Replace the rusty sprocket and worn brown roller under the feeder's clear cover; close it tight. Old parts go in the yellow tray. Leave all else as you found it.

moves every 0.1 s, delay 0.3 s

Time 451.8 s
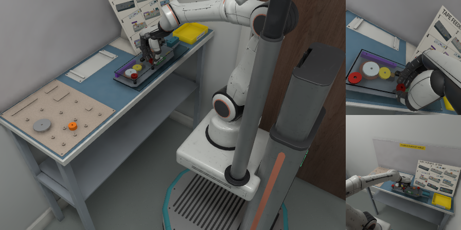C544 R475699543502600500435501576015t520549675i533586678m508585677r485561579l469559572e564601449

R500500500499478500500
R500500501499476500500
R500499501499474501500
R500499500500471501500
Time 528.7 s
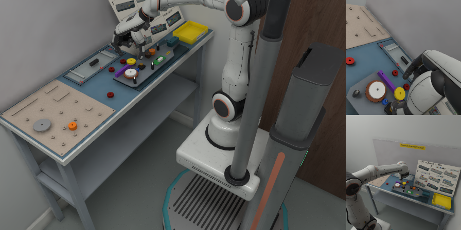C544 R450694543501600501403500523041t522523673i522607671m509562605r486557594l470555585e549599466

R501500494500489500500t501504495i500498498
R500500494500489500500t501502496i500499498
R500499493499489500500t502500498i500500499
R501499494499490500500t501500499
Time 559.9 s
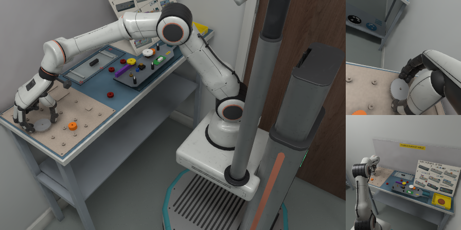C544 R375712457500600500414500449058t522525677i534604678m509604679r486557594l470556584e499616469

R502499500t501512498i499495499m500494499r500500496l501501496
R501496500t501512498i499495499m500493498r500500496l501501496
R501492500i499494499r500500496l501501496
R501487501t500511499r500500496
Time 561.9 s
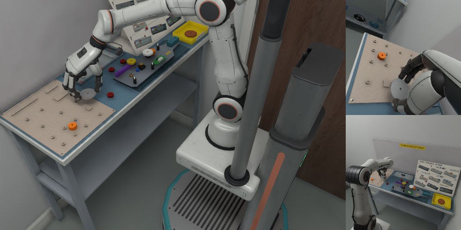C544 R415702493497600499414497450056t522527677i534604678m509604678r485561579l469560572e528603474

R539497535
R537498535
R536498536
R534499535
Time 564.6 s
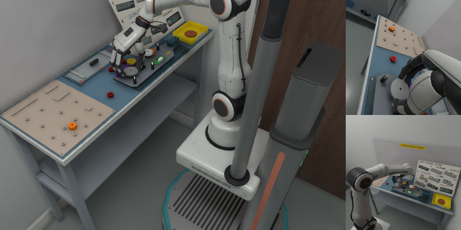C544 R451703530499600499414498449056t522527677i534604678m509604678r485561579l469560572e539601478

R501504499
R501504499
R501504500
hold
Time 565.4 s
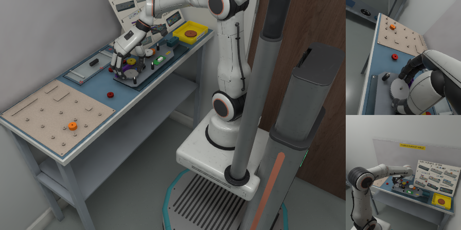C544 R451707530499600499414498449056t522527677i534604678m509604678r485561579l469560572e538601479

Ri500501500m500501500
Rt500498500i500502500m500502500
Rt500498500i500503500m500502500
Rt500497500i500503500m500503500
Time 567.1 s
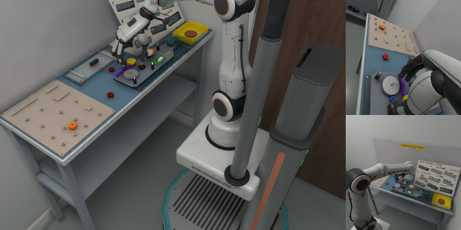C544 R455696538499600499407499463064t522523677i534609678m509610678r486558590l469555580e542600476

R519500536501520499500r500499502
R517500531501518499500
R514499525501515500500
R510500518502511500500
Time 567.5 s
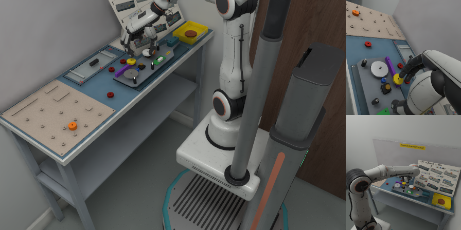C544 R462696554500600498400499493065t522523677i534609678m509610678r486558593l470555584e543600477

R506502512502507499500
R503502507501504499500
hold
hold
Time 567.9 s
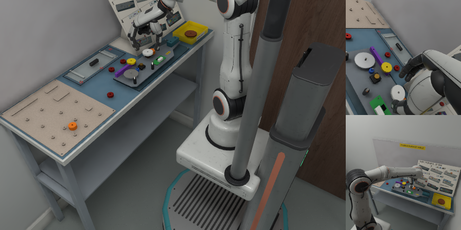C544 R468696564500600499401500513065t522523677i534609678m509610678r486557594l470555584e544600477

hold
hold
hold
hold
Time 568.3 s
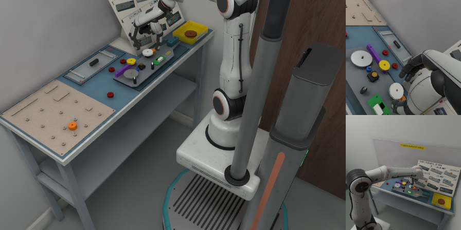C544 R468697566501600499401501515065t522523677i534609678m509610678r486557594l470555584e544600478

hold
R500505499
R499510500
R499511500
R500510500
R501509499
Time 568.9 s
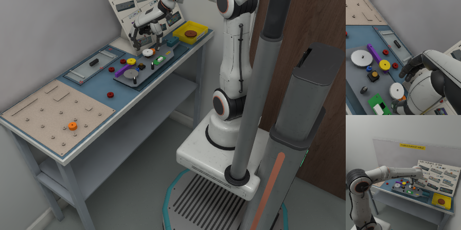C544 R468698565501600500401501515065t522523677i534609678m509610678r486557594l470555584e544600478

R501507499
hold
R500500500
hold
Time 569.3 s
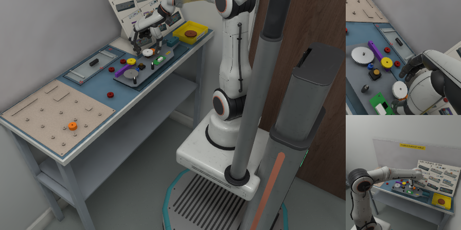C544 R467703565501600499401501515065t522523677i534609678m509610678r486557594l470555584e543601480

hold
Rt499503500i500498500m500498500
Rt499508500i500492500m500492500
Rt500512500i500488500m500489500
Rt500511500i500488500m500489500
Rt500510500i499495500m500490500
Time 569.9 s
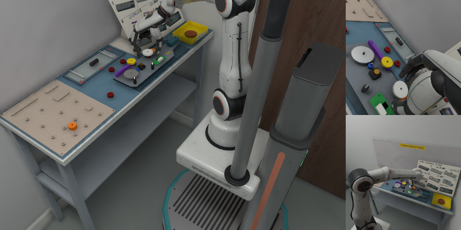C544 R467703566501600500401501515062t521525677i534608678m509609678r486557594l470555584e543601480

Rt500497500i499496500m500496500
Rt500502499i499498500m500499500
Rt501513497i499493499m499496498r500501497l501500498
Rt502524495i499491498m499492497r500500496l501501496
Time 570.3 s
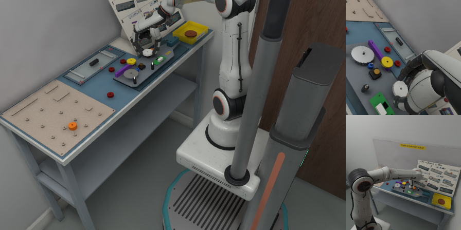C544 R467703566501600500401501515041t521535677i534597678m509597678r486557594l470555584e543601480

Rt502525494i499489497m499490496r500500496
Rt502525493i499487496m500488496r500500496l501501496
R500497500i498486496r500500496l501501497
R500493499r500500496l501501497
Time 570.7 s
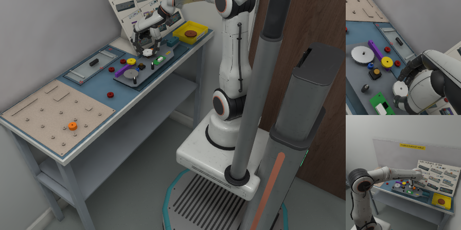C544 R467703566501600500401501515039t521536676i534595678m508596678r486557591l470556582e543601480

R500489498500499500500i498487497r500501496l500501497
R500488497500498500500
R497491493500496500500r500501496l500500497
R494495487500493500500r499501496l500501497
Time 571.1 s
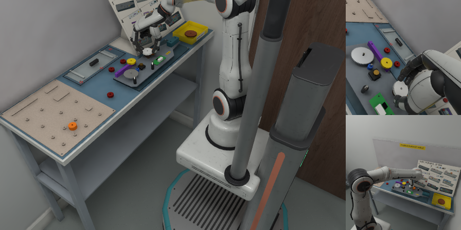C544 R467701565501600500401501515038t521536676i534595678m509596677r486557586l470557578e543601479

R491498480500489500500
R489499475500486500500
R486499468500483500500r500502498l500501499
R483499464499480500500
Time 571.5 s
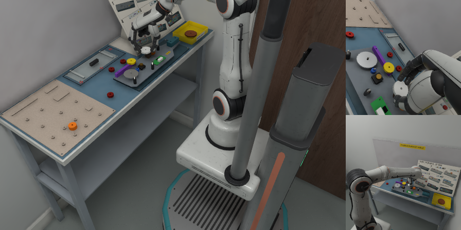C544 R465698561501600500400501507038t521536676i534595678m509596677r486558582l470558574e544601478

R482499461499478500500
R482499463499479500500
R484499467499481501500
R487500472499484501500
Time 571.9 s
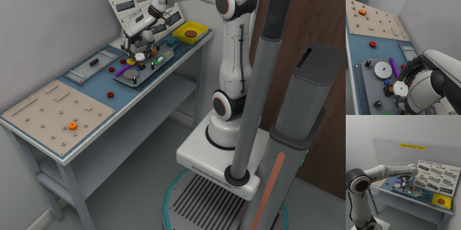C544 R459698547501600501402501479038t521536676i534595678m509596677r486560580l469560573e543600476

R490502478498488500500
R493504484498491500500
R496509491499495500500
R499511497
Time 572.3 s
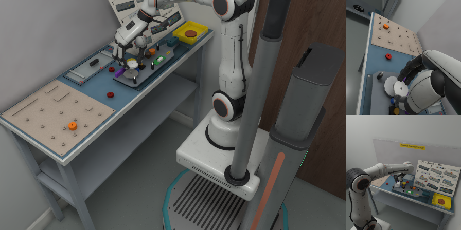C544 R453698534500600501411501454038t521537676i534595678m509596677r486560580l469560573e541601476

R500508499
hold
hold
hold
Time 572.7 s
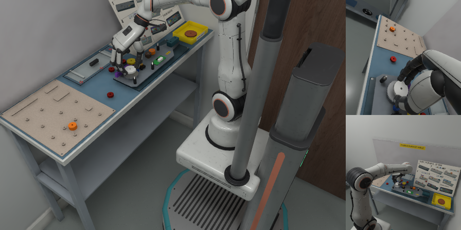C544 R451702530501600500414501448038t521537676i534595678m509596677r486560580l469560573e539601478

R502501500
R502502499500499500500
R502503499
R501503500
R501503500
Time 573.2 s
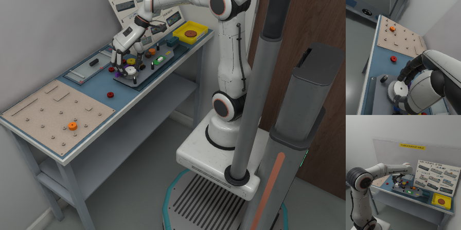C544 R451703530500600500414500448038t521537676i534595678m509596677r486560580l469560573e539601478

R501502500
R501501500
hold
hold
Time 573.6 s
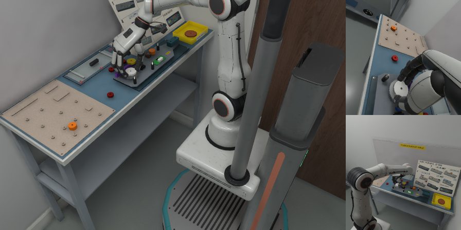C544 R452704530501600500415500448038t521537676i534595678m509596677r486560580l469560573e538601479

Rt501512497i499493498m500494498
Rt500499500i500499500m500499500
Ri500501500m500501500
Rt500499500i500502500m500502500
Rt500499500i500502500m500502500
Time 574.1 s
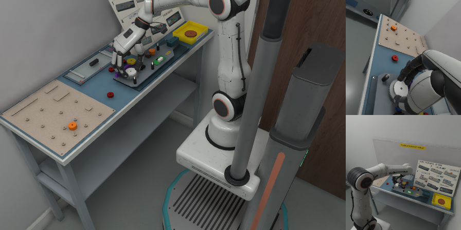C544 R452704530500600500415500448039t521536676i534595678m509596678r486560580l469560573e538601479

Rt500498500i500503500m500503500
Rt501495500i500506500m500505500r500500504l501497503
Rt501495500m500506500r500498505l500498504
Rt501497500m500504500r500496506l501497508
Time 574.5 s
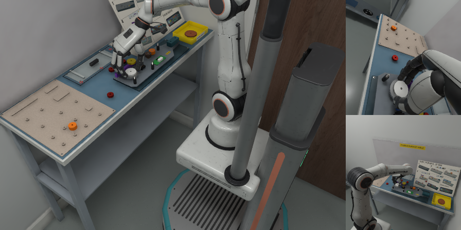C544 R452705530501600500415500448043t520534676i534598678m509599678r486560580l469560573e538601479

Rm500501500r500498507l500499505
R500495500m500499500
R500487500r500500506l500500502
R501481500500501500500r500500503l501500502
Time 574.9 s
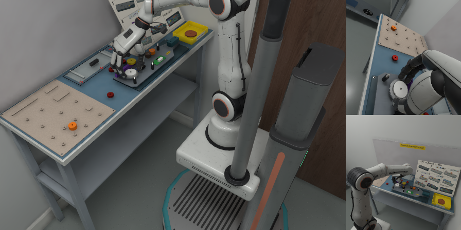C544 R452705530501600500415500448053t521529676i534603678m509604678r486557586l469556579e538601479

R501479500500502500500r500500503l501500502
R500483503500505500500r500500502l501500502
R500490505499509500500l500500502
R501497508500514500500
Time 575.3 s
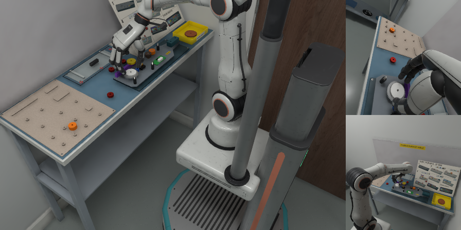C544 R452699530501600500414500449053t521529676i534603678m509603678r486557592l469556582e539601477

R501500511500519500500l500499501
R500500514500524501500l501499501
R500501517501528501500
R500501518501530500500
